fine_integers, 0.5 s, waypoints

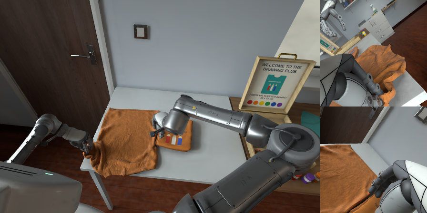R 547 -171 191, 8 4 -100, 89 45 9, 41, tips 14 22 134, 25 79 136, 6 80 135, -11 80 131. L 481 190 43, 1 -23 -97, -3 97 -23, 0, tips 17 -41 135, 26 -53 135, 6 -54 135, -11 -52 132. Base. Camera 25 -223 863, 71 7 -70, 13 -99 4
54694,-17080,19149,16233,26350,1211,4132,1384,2186,13426,2452,7925,13597,628,7952,13541,-1119,7991,13118,48065,19035,4318,-514,31101,-3694,0,1680,-4061,13525,2638,-5322,13541,616,-5385,13510,-1117,-5172,13151,0,0,0

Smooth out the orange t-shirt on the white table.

54683,-17068,19149,16232,26348,1203,4128,1383,2197,13426,2449,7922,13599,627,7957,13538,-1117,7996,13115,47562,22174,5268,-527,30693,-6310,0,2082,-7570,11919,1989,-3535,12743,575,-4554,13074,-1118,-5194,13150,-15,12,2
